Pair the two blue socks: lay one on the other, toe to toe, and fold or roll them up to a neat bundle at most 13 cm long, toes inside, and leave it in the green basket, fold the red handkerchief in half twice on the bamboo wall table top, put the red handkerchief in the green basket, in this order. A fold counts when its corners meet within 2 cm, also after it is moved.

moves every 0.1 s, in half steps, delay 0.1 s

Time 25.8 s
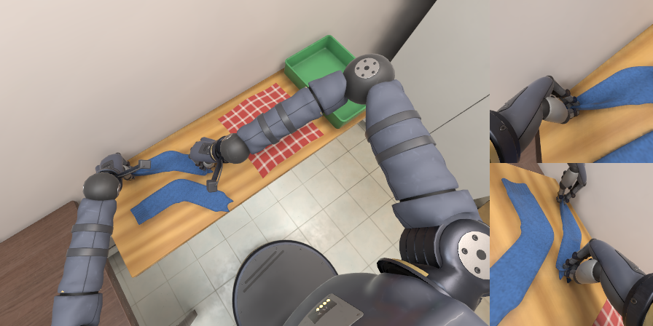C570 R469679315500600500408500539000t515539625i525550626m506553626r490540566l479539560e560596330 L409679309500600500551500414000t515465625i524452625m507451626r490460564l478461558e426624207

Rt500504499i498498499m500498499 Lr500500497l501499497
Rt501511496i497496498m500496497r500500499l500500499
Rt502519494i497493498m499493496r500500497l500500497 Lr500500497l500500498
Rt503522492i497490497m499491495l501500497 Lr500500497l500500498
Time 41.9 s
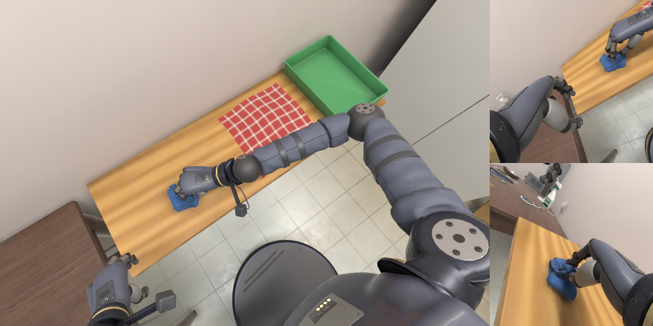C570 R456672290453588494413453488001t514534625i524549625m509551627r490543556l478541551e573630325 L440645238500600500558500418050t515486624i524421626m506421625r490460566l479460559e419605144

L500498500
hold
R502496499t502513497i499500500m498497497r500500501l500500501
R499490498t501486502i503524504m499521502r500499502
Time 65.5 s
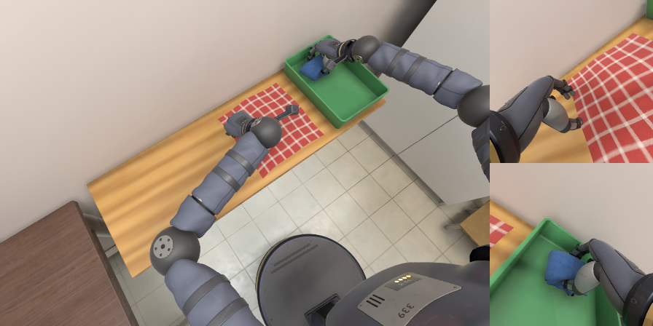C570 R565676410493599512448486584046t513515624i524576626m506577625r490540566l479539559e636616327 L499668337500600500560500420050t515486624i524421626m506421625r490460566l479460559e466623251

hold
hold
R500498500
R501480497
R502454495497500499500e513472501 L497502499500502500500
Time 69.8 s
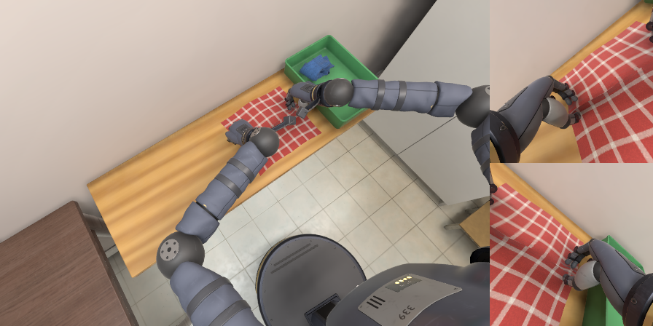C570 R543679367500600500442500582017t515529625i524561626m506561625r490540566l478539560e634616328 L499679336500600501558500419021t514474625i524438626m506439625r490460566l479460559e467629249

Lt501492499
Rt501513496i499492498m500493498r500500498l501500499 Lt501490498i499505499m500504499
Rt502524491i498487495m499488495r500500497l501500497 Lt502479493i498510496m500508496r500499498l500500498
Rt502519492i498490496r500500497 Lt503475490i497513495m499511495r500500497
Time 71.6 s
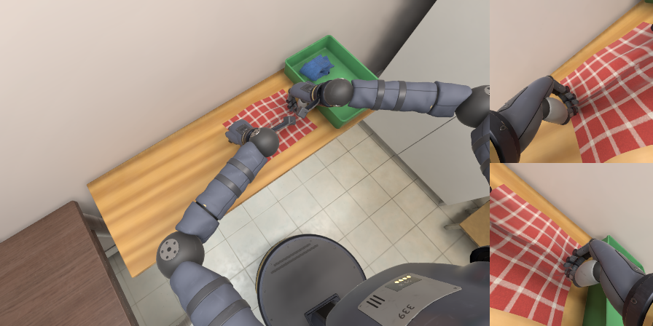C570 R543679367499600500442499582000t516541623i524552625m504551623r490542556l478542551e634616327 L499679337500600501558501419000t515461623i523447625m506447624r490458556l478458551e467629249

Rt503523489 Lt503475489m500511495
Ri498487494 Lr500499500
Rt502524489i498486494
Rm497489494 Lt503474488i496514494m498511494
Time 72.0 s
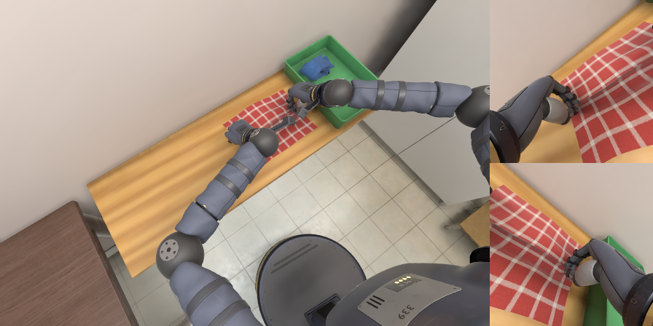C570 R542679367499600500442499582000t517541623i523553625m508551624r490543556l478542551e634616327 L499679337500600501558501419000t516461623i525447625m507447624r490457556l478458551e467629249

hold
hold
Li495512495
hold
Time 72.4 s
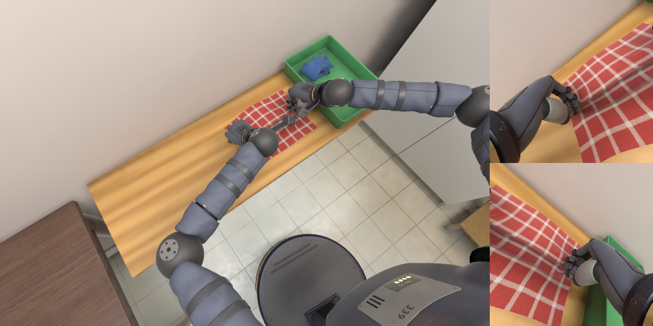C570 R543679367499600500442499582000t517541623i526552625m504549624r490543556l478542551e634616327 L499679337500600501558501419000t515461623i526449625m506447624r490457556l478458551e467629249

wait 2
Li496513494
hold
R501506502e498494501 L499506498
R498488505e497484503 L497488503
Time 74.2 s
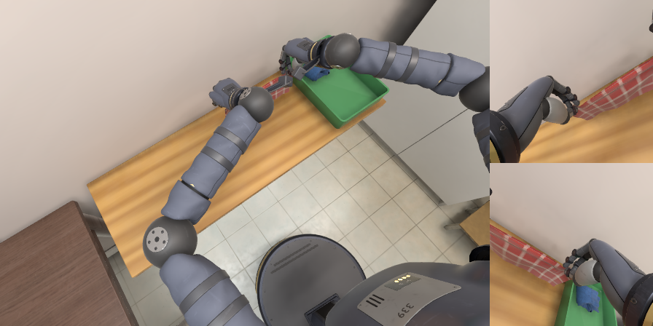C570 R533648380490598514444483581000t517542623i526552625m504549623r490543556l478542551e630604330 L490648350490598514557518419000t515460623i525449625m506447624r490457556l478458551e466613254

R544554439519500514500 L542554438519500514500
R542554440519500514500 L542554440516500513500
R542554440519500514500 L542554440516500513500e499538481
R543554441518500512500 L542552440519500514500
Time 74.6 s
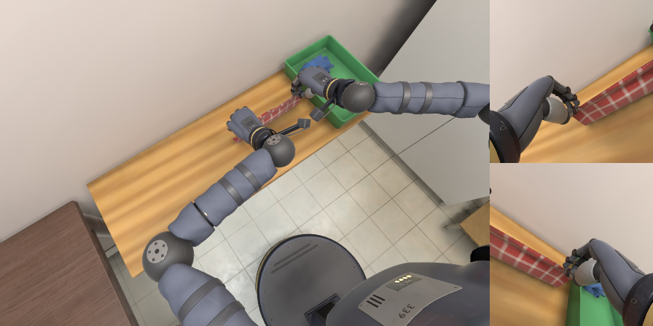C570 R542659367480594529447465577000t517542623i526552625m504549623r490543556l478542551e646614325 L499659337480594529554535423000t515460623i525449625m506447624r490457556l478458551e463623248

R543552441518500512500 L541550440519500514500
R535542449518500512500e539536469 L535544449518500512500
R528532458518500512500e533526474 L528536458515500511500
R526528463515500509500 L525528462513500510500
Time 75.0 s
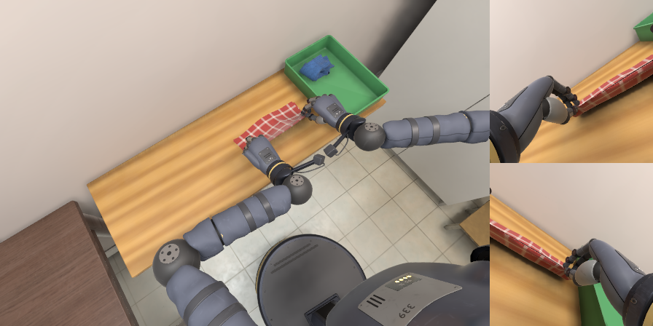C570 R551670355471586541451450571000t517542623i526552625m504549623r490543556l478542551e657624317 L508670325471586542549551430000t515460623i525449625m506447624r490457556l478458551e465632245

R528526463512500508500 L527524461512500508500
R528522463512500508500 L525522462512500508500e514522498
R525518466512500508500 L524520464512500508500
R516512481509500505500 L515512479507500506500
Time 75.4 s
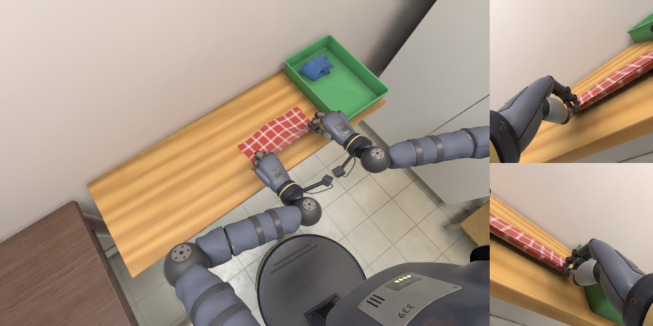C570 R557675347465579550455439565000t517542623i526552625m504549623r490543556l478542551e662629312 L513675317465579550546561435000t515460623i525449625m506447624r490457556l478458551e469638244

hold
hold
R498494501i495488495 L498494501t504475489i495511495
R500488500t501514494i496495498m502498498r500500501l500499501 L499488498t503485494i497504498m500504497r500501501l500501501
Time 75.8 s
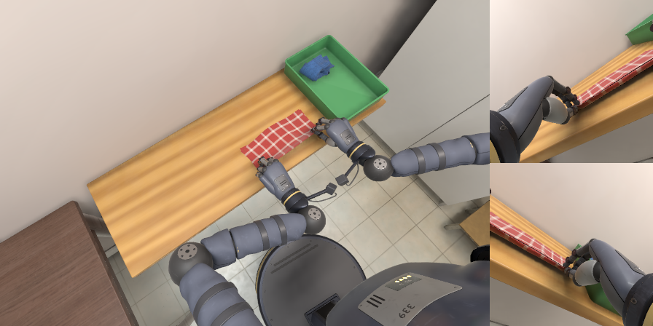C570 R559677344463577553456436563000t517542623i526552625m504549623r490543556l478542551e664630310 L515676314463577553544564437000t515460623i525449625m506447624r490457556l478458551e470640244

R502490499t499492500i498511501m502514502r500497503l501497503 L499490498t501506500i500487501m501488501r500500504l500500503
R501494497t498475502i499523501m502523502r500497507l501498507 L499494498t501524501i501478500m501479501r500502505l501502504
R506488489497500497500t498471502i500524500m501527502r500499508l500499505 L507490491497500497500t499528502i500480500m500475502r500502508l501502507
R512480482491498493500i500517499l500500503 L514480481491500493500t499520501i499483500
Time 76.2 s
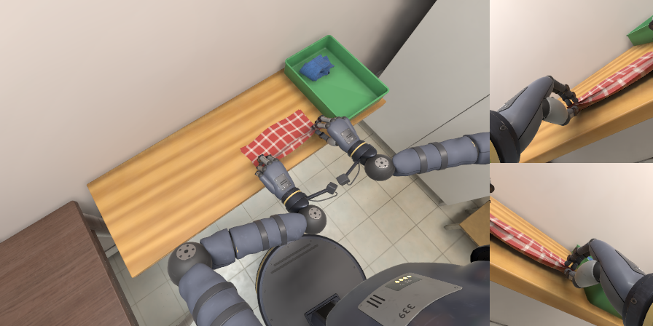C570 R559675344463577553456436563014t516534624i524563626m506562625r490540560l479539554e664629310 L515675314463577552544564437015t516466623i524437626m506437625r490458560l478459554e470640244

R511468485487498490500t500492500l500500502 L515468479485502491500i499492500m500493500r500501504
R505464491485496489500i500502500r500500501 L512464482484506492500t500502500e489480505
R497472503482486483500r500500501l500500502 L504470494478514489500e475470497
R489480515478476479500 L495480504473522487500e462464485
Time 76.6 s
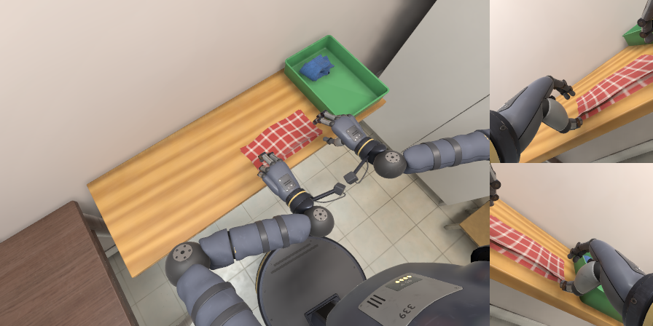C570 R561669341468583545451445568051t515514625i524580625m506579626r490540565l478539558e667624311 L518669309469583545546555430050t515486624i523421626m506421625r490460566l479461559e468637244

R483482526477474475500 L490484508471526486500e457460479
R478482531477472475500l501500500 L489482511471528486500e459456478
R477482533476472477500 L490482513471528486500
R479484532476474479500 L492482512471526486500
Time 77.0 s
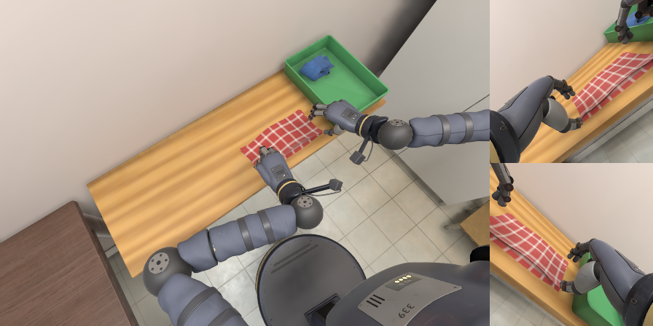C570 R558665345477594525430466563051t515514625i524580626m506580626r490540566l478539560e666613315 L517665311485594530536534413050t515486624i523421626m506421625r490460566l479461559e460629241

R482486525482480482500 L494486511476520488500
R487490516488486486500 L495490509484514492500
R494494507493492492500e485480510 L497494503492508497500
R498498501
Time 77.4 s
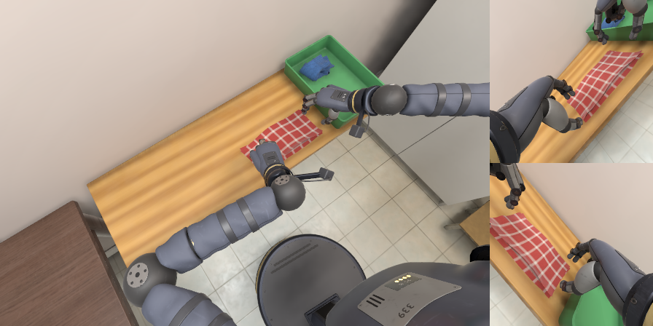C570 R554662351488599509418485555051t515514625i524580626m506580626r490540566l479539559e659605321 L516662312496599514523515404050t515486624i523421626m506421625r490460566l479461559e455622238

hold
hold
hold
hold
R493502503499486498500t500498500i500502500m500502500 L503502501497514499500t500502500i500498500m500498500
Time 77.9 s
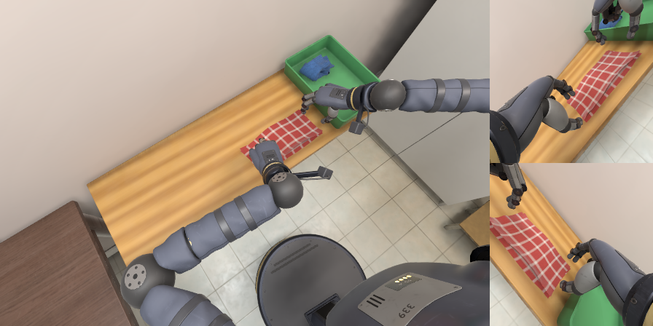C570 R554662351489599508417486554051t515514625i524580626m506580626r490540566l479539559e658604321 L516662312497599514522514404050t515486624i523421626m506421625r490460566l479461559e455622238

R483504507498470496500 L506504504496528500500
R475504508499458492500 L506504509494538500500
R470504510499452492500 L509506511492546501500e489474494
R468504513499450492500 L511504511490548502500
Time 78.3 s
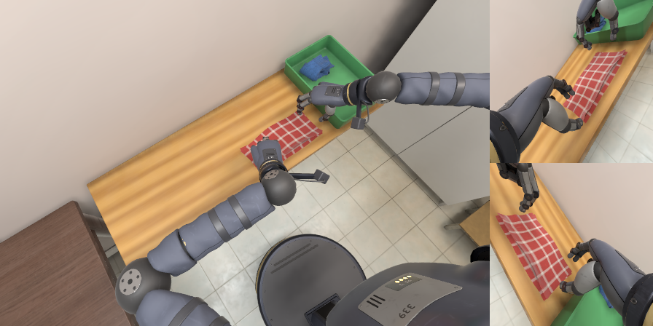C570 R551663352491599505408490537054t515512625i524581626m506581626r490540566l479539559e654602323 L518663313499599511504511401054t515488624i523419626m506419625r490460566l479461559e453620236

R470504512499448492500 L511504511490548502500
R471504508499446492500 L509506511492550501500
R470506506499446492500 L512506513494550500500
R462510496500446494500 L520508518494550500500
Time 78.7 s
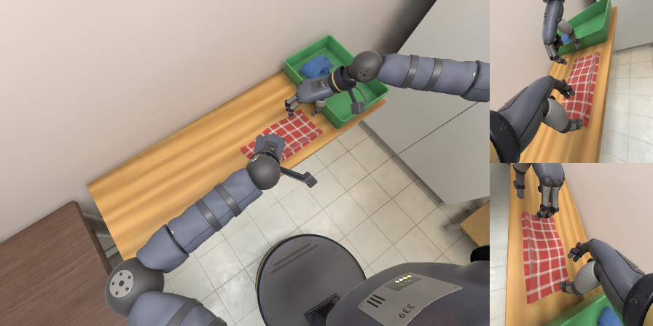C570 R544664354496600501400496499054t515512625i524581626m506581626r490540566l479539559e643604327 L520664315500600504467503406054t515488624i523419626m506419625r490460566l479461559e452614237

R453514485500448496500 L535514527496550500500
R442522468501448497500e414518507 L553522539498550501500
R434528455500452500500e413516503 L564526545498548501500
R446526462500462500500 L554526538500540500500
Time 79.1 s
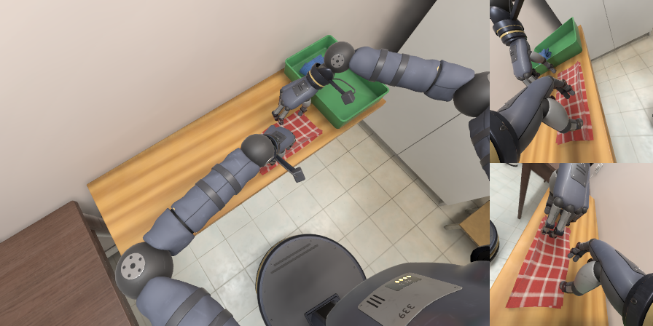C570 R534667351500600500408500460054t515512625i524581626m506581626r490540566l479539559e625609330 L527667321500600500435500424054t515488624i523419626m506419625r490460566l479461559e457613245

R463524474502472499500 L536524524502528499500
R481526486 L518526512502514499500
R493534492500496500500 L508534503
R499538498 L503538501
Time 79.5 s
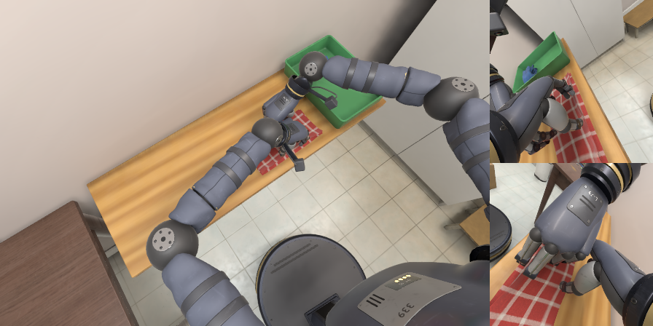C570 R525673345500600500419500441054t515512625i524581626m506581626r490540566l479539559e613612329 L536673328500600500420500441054t515488624i523419626m506419625r490460566l479461559e466618253

R500534500 L500536500e504512500
R500520500 L500522500
R502508499
Lt501499500
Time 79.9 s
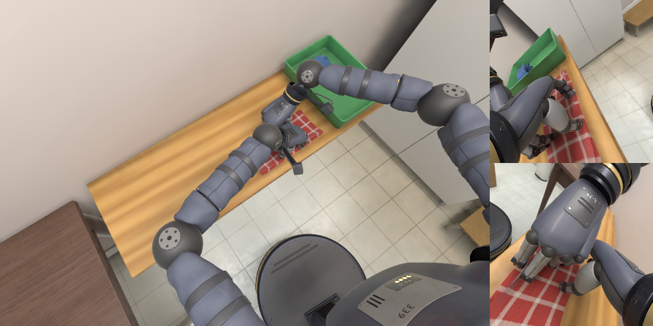C570 R525679344500600500419500441055t515511625i524581626m506581625r490540566l479539559e612616328 L537679328500600500420500441054t515489624i523419626m506419625r490460566l479461559e468620254

R501508502t500501499
Li501499500m500499501
Rt500509500i500492500m500492500 Lt501491500i500508500m500508500
Rt500513500i500488500m500488500 Lt500488500i500512500m500512500
Ri500488500m500488500 Lt500488500i500512500m500512500
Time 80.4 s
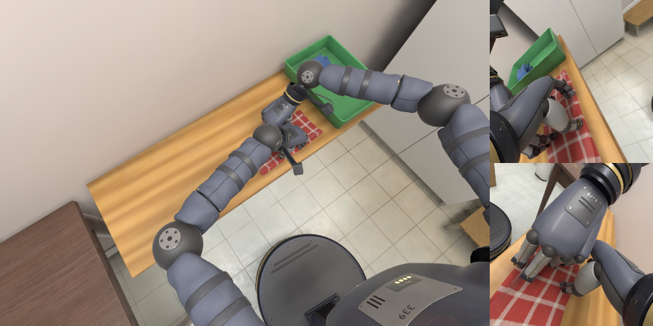C570 R525679344499600500419499441052t515513624i524580626m506580625r490540566l479539559e612616328 L537679328500600501420501441052t515487624i524420626m506421625r490460566l479461559e468620254

Rt500511500i500487500m500488500 Lt500489500i500513500m500512500
Rt500510500i500487500m500488500 Lt501489500i500513500m500511500
Rt500510500i500493500m500495500 Lt501489500i500507500m500505500
Rt500506500i499494499m500495500 Lm500502500
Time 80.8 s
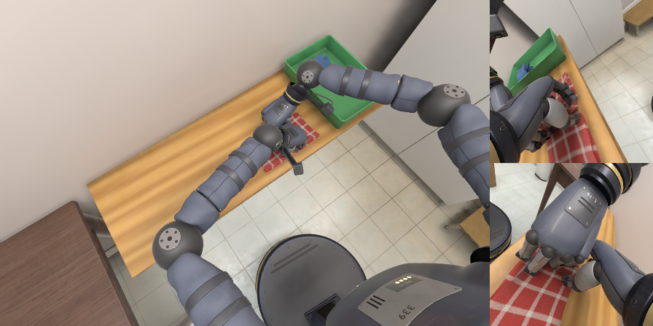C570 R525679344500600500419500441022t515527624i524564626m506563625r490540566l479539559e612616328 L537679328500600500420501441023t514475625i524436626m506437625r490460566l479461559e468620254

Rt501511497i498491498m500494498r500500499l500500499 Lt502487496i499509497m500507497r500500499l500500499
Rt502523491i497484495m499487495r500500497l500500497 Lt503475490i497516494m499515494r500500497l500500497
Rt503529487i497483494m499485493 Lt504471487i497518493m499516493
Rt502519492i498489496m499491496r500500497l501500497 Lt503480491i498511496m499510496r500500497l501499497
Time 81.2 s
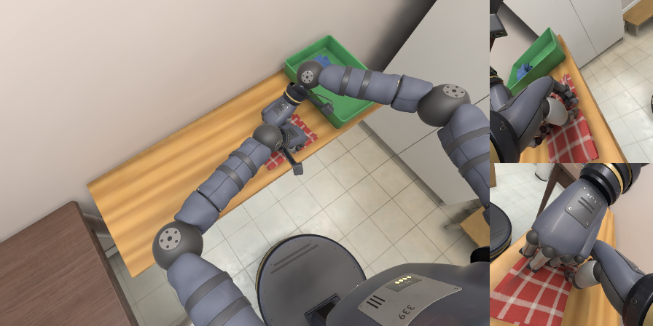C570 R525679344500600500419500441000t516540622i523554624m506554623r490540565l479539558e612616328 L537680328500600500420500441000t515461622i523446624m506445623r490460565l479461558e468621254

Rt501515494i499491496m499493497r500500497 Lt503482492r500500497
Rt501511496i499492497m500494498r500500497l501501498 Lt502484494i498508497m500509497r500500497l501499498
Rt500507498i499494498m500497499r500500497l500500498 Lt502488496i499506498m501507498r500500497l500500498
Rt499503499i499495499m500498500r500500497l500500498 Lt501492498i499505499m500505499r500500497l500500498
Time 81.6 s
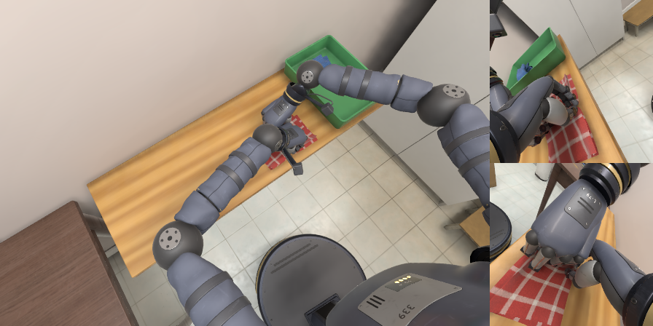C570 R525679344500600500419500441000t517541622i523553624m506552623r490540561l479539555e612616328 L537679328500600500420500441000t515460622i523448624m505446623r490460561l479460555e468621254

Rt500506498i499494498m500497499l500501498 Lt501489496i499506498m500507497r500499498l500500498
Rt501515494i498490496m500492497r500501498 Lt502480492i498511496m499511495l500499498
Rt502521491i497487495m499490495l500501499 Lt503478490i497512495m499512494r499499499
Rl500501499 Lr499499499
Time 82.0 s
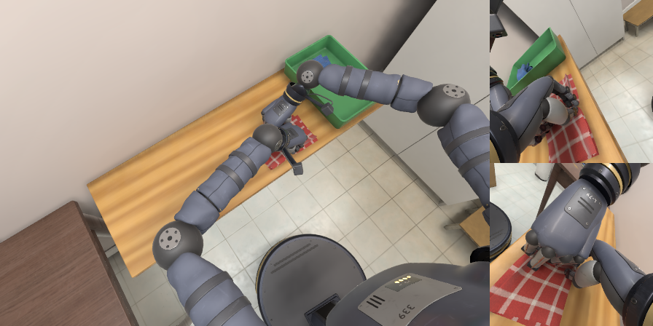C570 R525679344500600500419500441000t517540622i524553625m506552624r490540558l479540552e612616328 L537679328500600501420501441000t516461623i524449624m506447624r491459558l479459552e468621254

Rt502522491r499501499 Lt503477490m499513494l500499499
Rt502522490i497486494m501491495l500501499 Lr500499499
Lr500499499
Rt501523490r500501499 Li498510496r500499499
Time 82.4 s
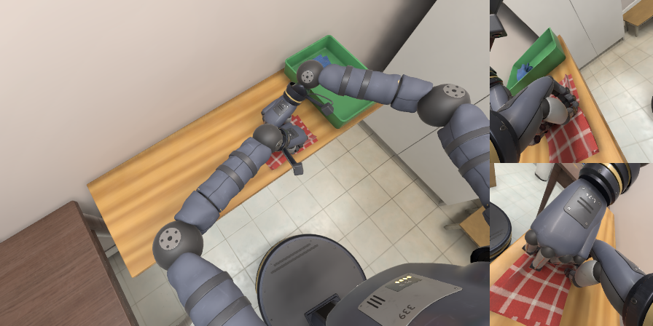C570 R525679344500600500419500441000t517541623i524553625m506550623r490542557l478542551e612616328 L537679328500600500420501441000t516458622i522452624m504448624r490458557l478458551e468621254

Ri494485494m497490495 Lr500499499
Rr500501499
R499502503500500500500t500524489m497489494 L501502502500500500500m502512494
R499502503i496484493
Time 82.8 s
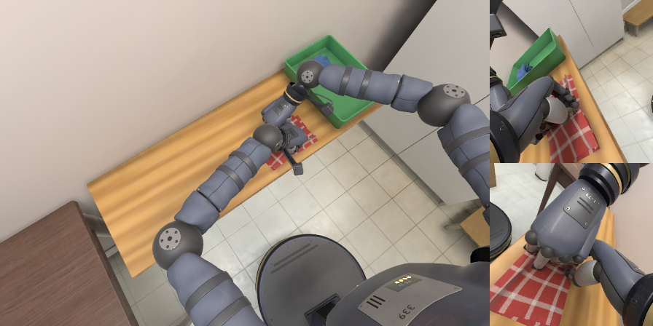C570 R525679344500600500419500441000t518541623i524553626m508550624r490542556l478542551e612616328 L537679328500600500420501441000t515458622i522451624m503448624r490457556l478458551e468621254

L498502501i498511495
Rm499489494 L499502498t501478490i498512494m498513493
Lt501478490
Li496512495
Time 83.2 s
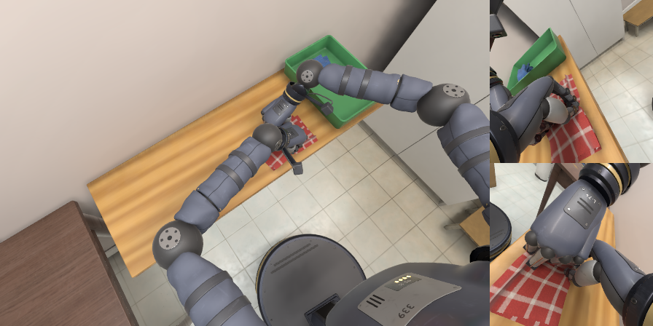C570 R525679344500600500419500441000t518541623i525552626m505548623r490543556l478542551e612616328 L537679328500600501419501441000t518459622i524451625m508448625r490457556l478458551e468620254

R500500500m502493496 L500500500500500500500t500477490i494510496m496514493
hold
Li495512495
Lt502477489
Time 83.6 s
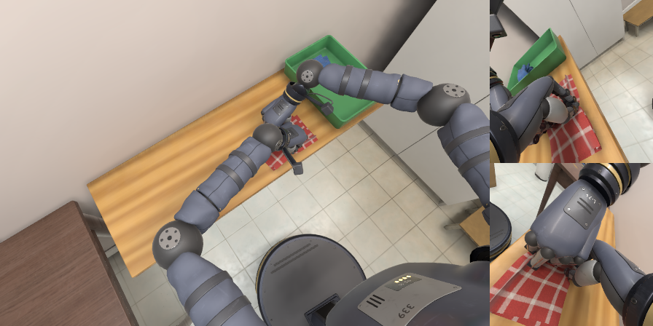C570 R525679344500600500419500441000t518541623i525552626m503546623r490543556l478542551e612616328 L537679328500600501419501441000t517458623i522451625m506448625r490457556l478458551e468620254

Rt501523489i495485494 Li500514494
Rt499511495i497496498m503503500r500499502l500499501 Lt501490495i504505497m501502497r500501502l500501501
Rt498487501i500517501m503521503r500499504l501499503 Lt499515502i504487501m502483501r500502507l501502505
Rt497469502i500531501m502534503r500498508l501497506 Lt499530502i503468501m501470501r500502506l501503506
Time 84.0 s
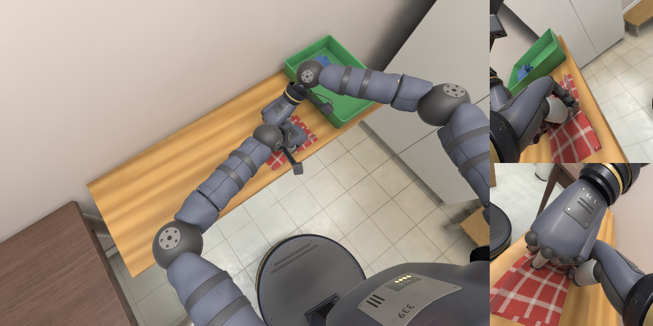C570 R525679344500600500419500441000t518541623i525552626m503547623r490542556l478542551e612616328 L537679328500600501419501441000t516459623i522450625m505449625r490458556l478458551e468620254

Rt498465502i500530499m502533501l501498507 Lt499535502i503465501m500472501l501502506
Rt499478500i497524497m501520500 Li500475499m500475499r500500502l500501504
Rt500492499i498511497r500500502l500500502 Lt499514498i499485497m500488499r500500502l500500502
Ri499502500m500502500r500500502l500500501 Lt500508498i499494498m500497499r500500502l500500502
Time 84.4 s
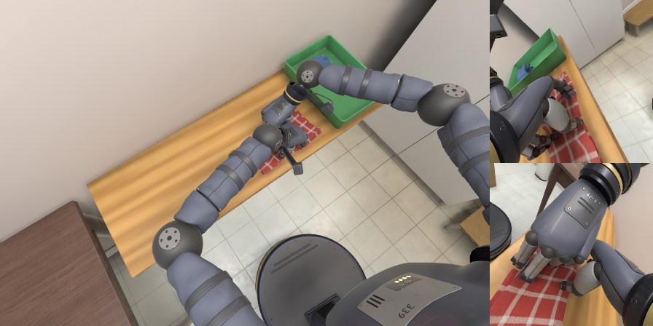C570 R525679344500600500419500441060t515510625i524584625m506584625r490540564l479539558e612616328 L537679328500600501419501441059t515490625i525416626m506416625r490460563l479461558e467620254

Ri501497501 Li500501500m500503500r500500502l500500501
Lt500494500i500505501m500501500
Lt500483501i500509501m500504500r500500499l500499498
Lt501474499i499511500m500508499r500500497l501500497
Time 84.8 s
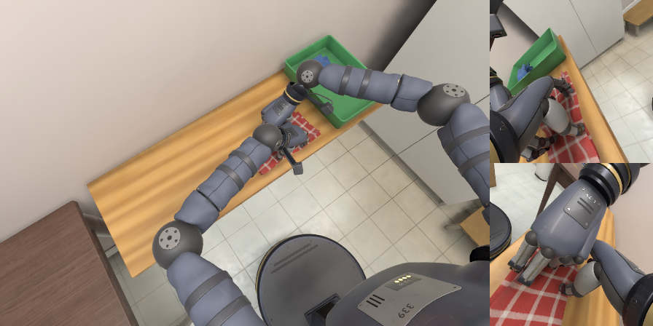C570 R525679344500600500419500441063t515508624i524586625m506585625r490540566l479539559e612616328 L537679328500600501419501441068t515496623i524413625m506413625r490460565l478461560e468620254

Lt501477498i499510500m500509499l501499497
Lt501488498i500507499m500507499r500500497l501499497
Lt500497500i500506500m500506500r500500497
Lt500502501l500500498
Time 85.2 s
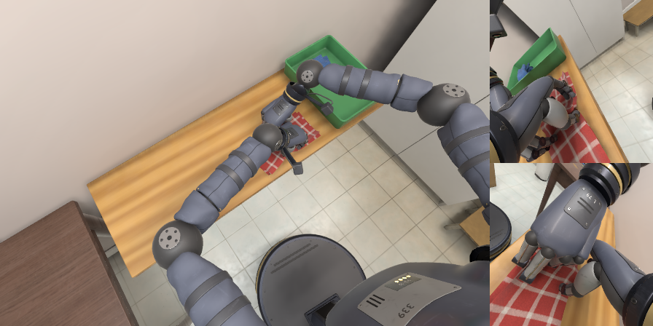C570 R525679344500600500419500441063t515508624i524585625m506586625r490540566l479539559e612616328 L537679328500600501419501441031t516470622i523425625m506422624r490460562l479460556e468620254

L500500500t499503501i500502500m500502501r500500497l500500498
Lm500501501r500499498
Lt499502501i501501500r500499500
Lt500503501i501500500r500499502l500500501
R500494500 L499490498498500501500r499500503l500500502
